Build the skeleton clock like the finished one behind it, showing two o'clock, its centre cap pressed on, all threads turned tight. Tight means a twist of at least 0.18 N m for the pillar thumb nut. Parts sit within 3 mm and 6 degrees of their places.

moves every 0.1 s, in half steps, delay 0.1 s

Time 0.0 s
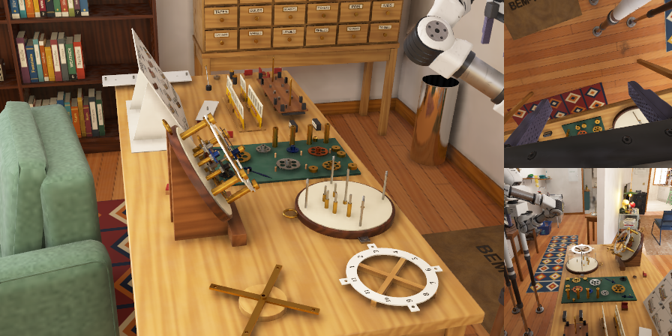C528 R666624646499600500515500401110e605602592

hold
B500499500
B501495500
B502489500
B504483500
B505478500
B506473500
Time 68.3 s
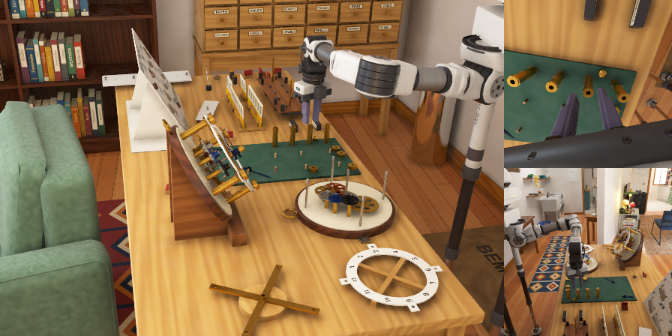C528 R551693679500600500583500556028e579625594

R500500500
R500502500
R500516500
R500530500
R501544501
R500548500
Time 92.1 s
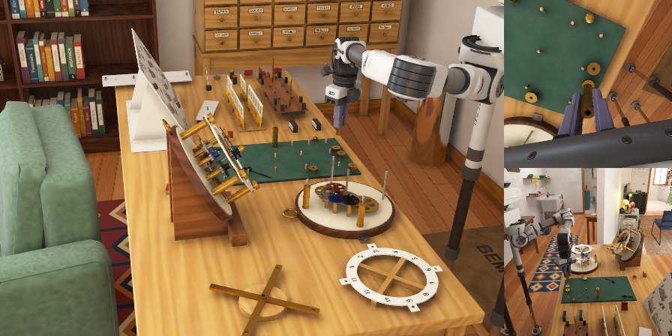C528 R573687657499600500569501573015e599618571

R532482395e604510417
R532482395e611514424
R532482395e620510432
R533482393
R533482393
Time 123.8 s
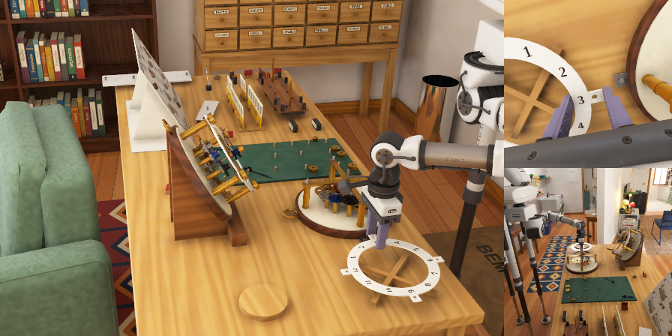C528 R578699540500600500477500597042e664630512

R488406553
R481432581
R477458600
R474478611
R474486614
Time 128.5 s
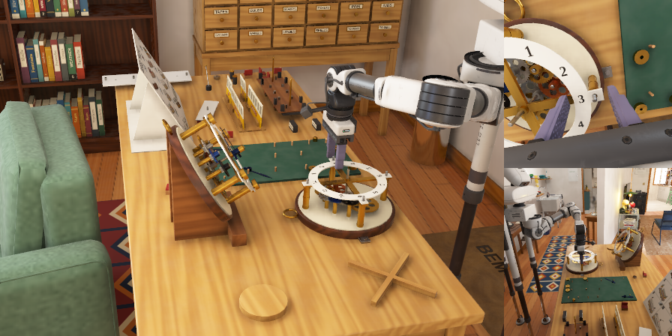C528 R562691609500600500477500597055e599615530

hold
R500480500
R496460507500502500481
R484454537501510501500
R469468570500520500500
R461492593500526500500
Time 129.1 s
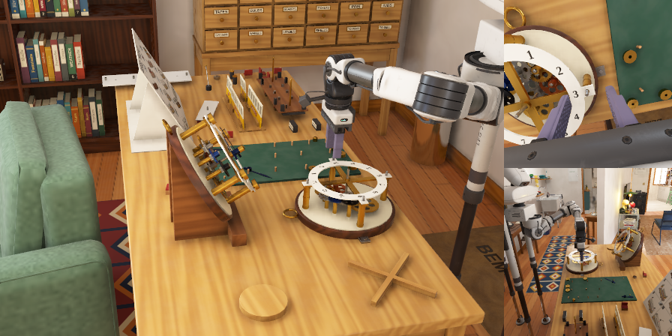C528 R560684614499600500482500598043e598612532

R460516597500528500500
R466546581499528501500
R474572556499526501500
R486580529500516500500
R496572510
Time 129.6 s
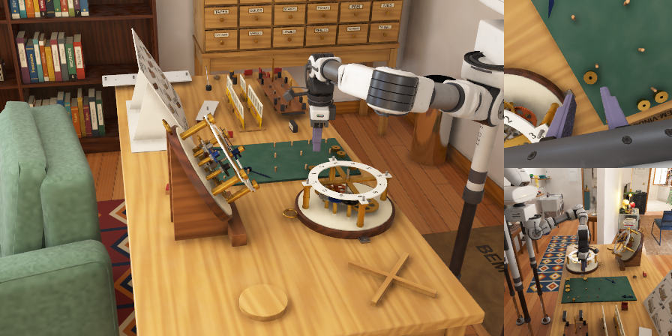C528 R551694634500600499505501600036e578616549

R499554501
R500538500
R500520500
hold
hold
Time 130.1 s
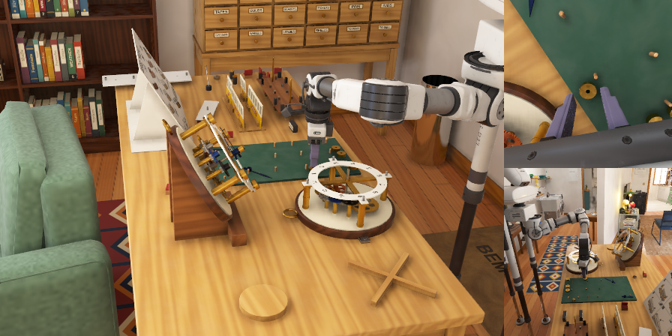C528 R551704634500600499506501600036e575623551

hold
R500516500e497514500
R500530500500502500500e494524500
R500534500
R500528500
R500518500
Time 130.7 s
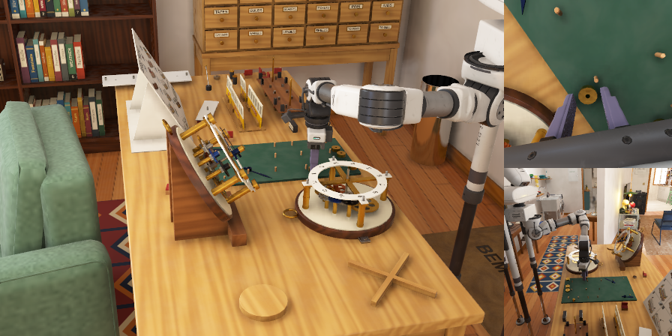C528 R551709634500600499507501600036e574626551

hold
hold
R500498500500500500464
hold
hold
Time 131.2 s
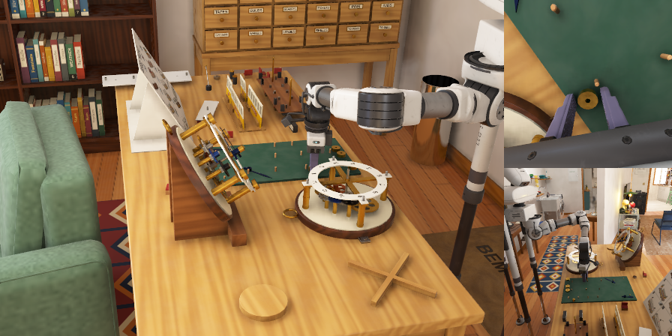C528 R551711634500600499507501600036e573627551

hold
hold
hold
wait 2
R500480500
R500456497500498500500
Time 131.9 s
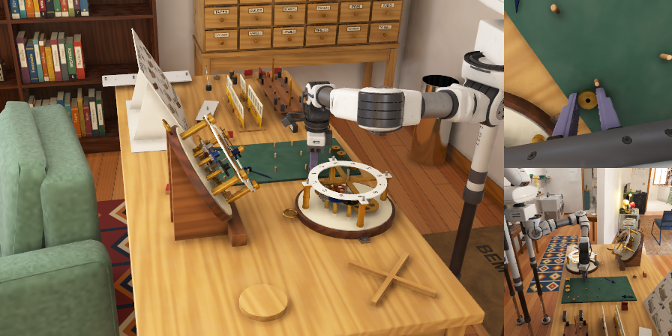C528 R551711634500600499507501600024e573627551

R498432490500486500500
R495422479500470500500
R492424459500448500500
R490436438500432500500
R487452421500424500500
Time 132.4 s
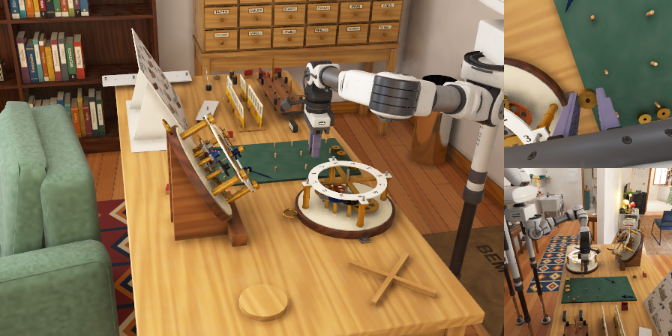C528 R550693628500600499480501598024e579618547

R485466414500424500500e558480448
R482474411500424500500e555510442
R481478410500424500500e555514445
R482480408500424500500
R485480408499424499500
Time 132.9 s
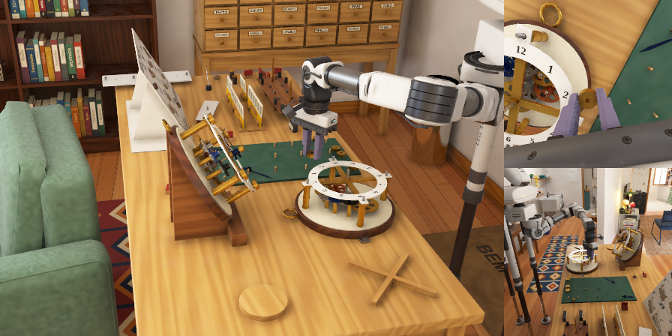C528 R546685606500600500422500563024e594615533

R484480410499424499500e554484469
R484484413499426499500e546514466
R486494423500434500500e536524471
R487506435499446501500
R492516459499468501500
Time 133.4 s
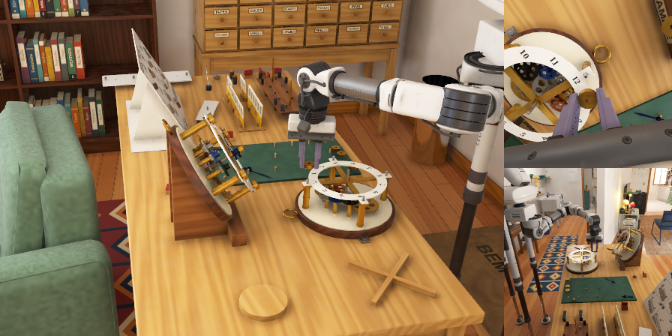C528 R542682584501600500400501504024e607615524

R497522483
R500516497500498500500
hold
R500500500
R500500500
hold
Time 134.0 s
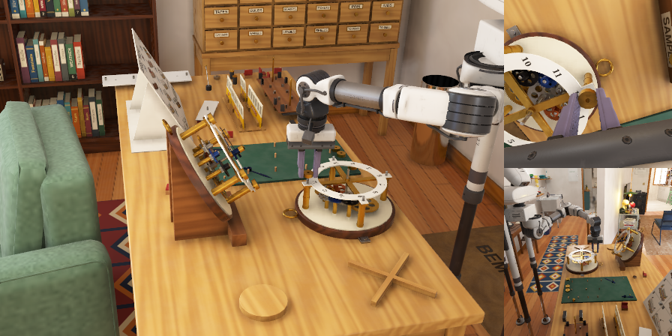C528 R542685580500600499400500494024e610616523

R500502500
R500504500
R500508500
R500510500
R500514500
R500514500
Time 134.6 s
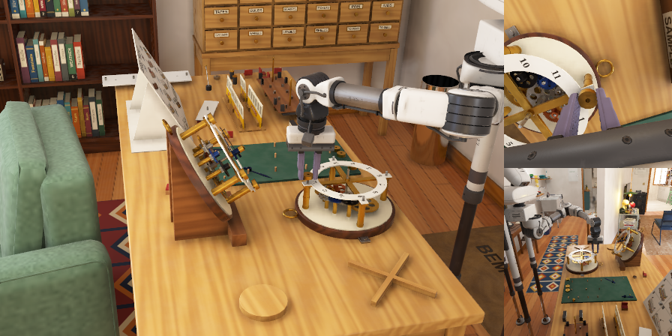C528 R542687580500600499400500494024e609617523

R500510500
hold
hold
R500502500500544500500
R500502500500588500500
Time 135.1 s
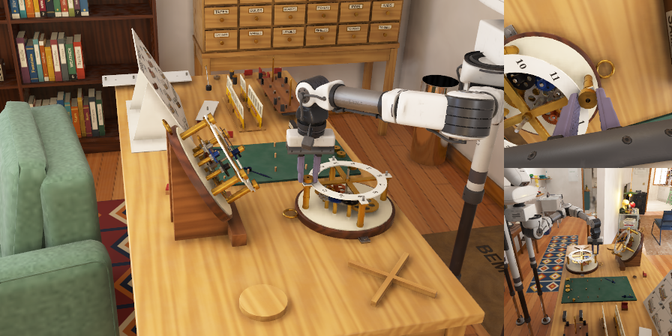C528 R542689580500600499400500494024e609618522

R500502500500612500500
R500502500500614500500
R500502500500614500500
R500502500500614500500e496530496
R500502500499616499500
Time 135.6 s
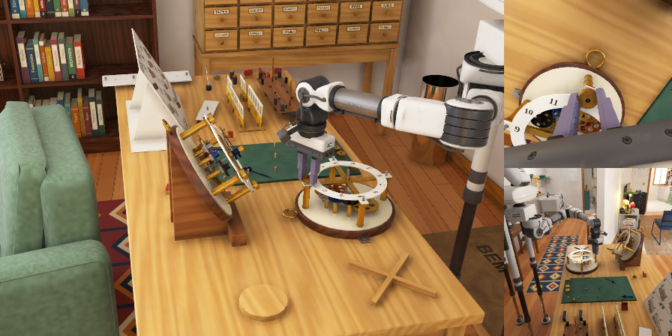C528 R542689580500600499433501574024e609622521

R500502500499616499500
R500502500499616499500
R500502500500614500500
R500502500501614499500
R500502500500614497500
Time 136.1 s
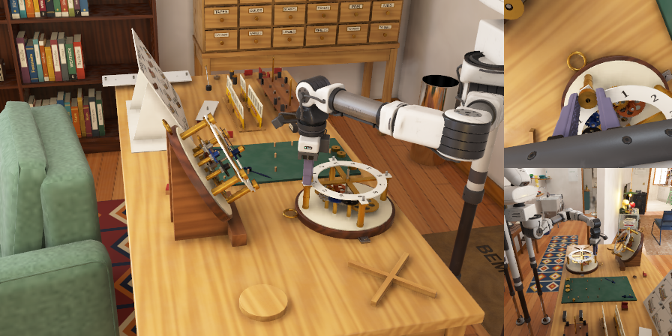C528 R542689580500600499528501596024e608628520

R500502500499614499500
R500502500501614499500
R500502500501614499500
R500502500501614499500
R500502500499614499500
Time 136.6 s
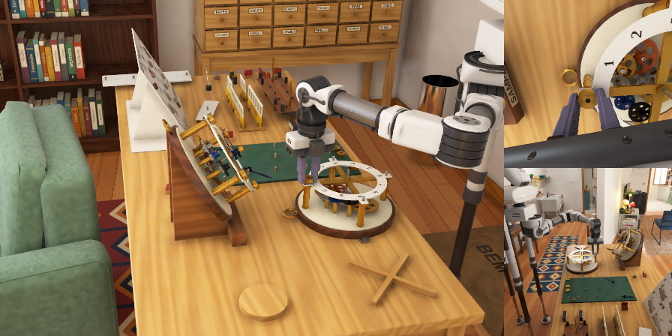C528 R542689580500600499596500528024e608631520

R500502500499614499500e499518499
R500502500500614497500
R500502500500614497500
R500502500500614497500
R500502500500614500500
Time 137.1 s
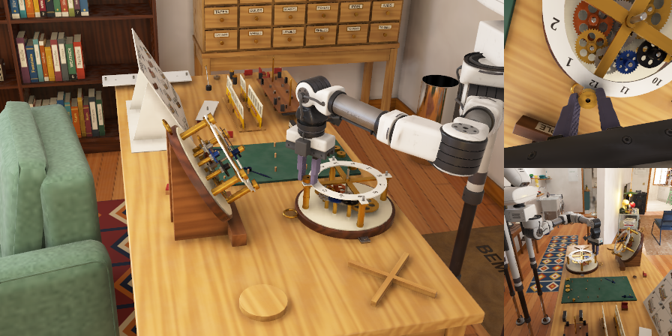C528 R542689580500600499567499426024e608636520

R500502500500614500500
R500502500499614499500
R500502500499614499500
R500504500501606499510
R500504500500568500509
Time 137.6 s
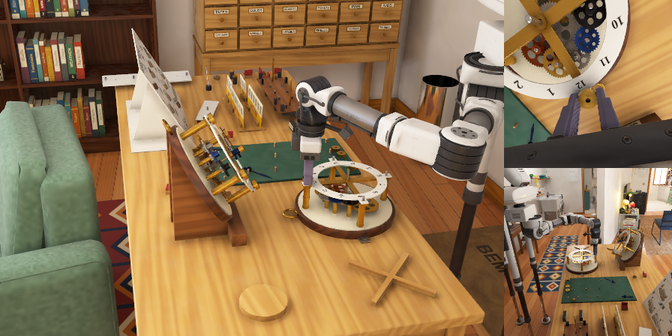C528 R542689580500600499483499401024e607637520

R500502500499528499500
hold
hold
R500500500
R500500500500492500500
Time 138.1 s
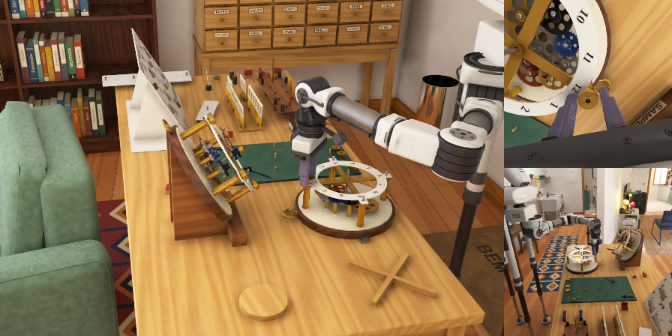C528 R542689580501600499454499411033e607638520

R500500500500456500500
R500500500501416501500e504500498
R500500500500392503500
R500500500499388501500
R500498500500388500500
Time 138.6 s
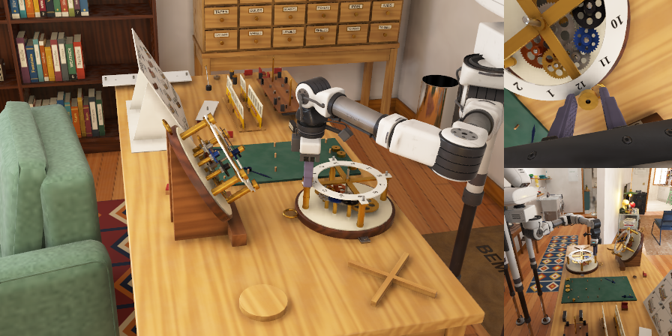C528 R542689580500600499502499400033e608637520

R500500500500390500500e499496499
R500500500500388500500
R500502500500388500500
R500504500500388500500
R500500500499390501500
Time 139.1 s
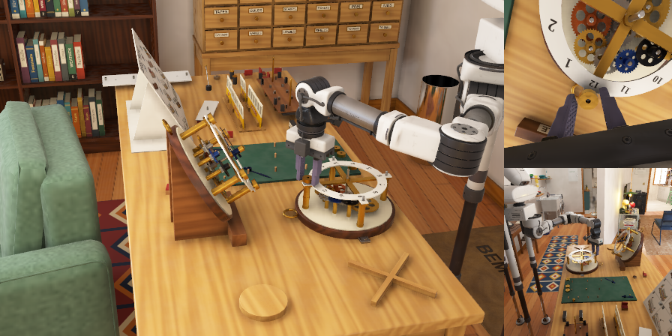C528 R542689580501600499585499447033e607635520

R500498500499390501500
R500498500499388501500
R500500500501388501500
R500502500501388501500
R500500500500388500500
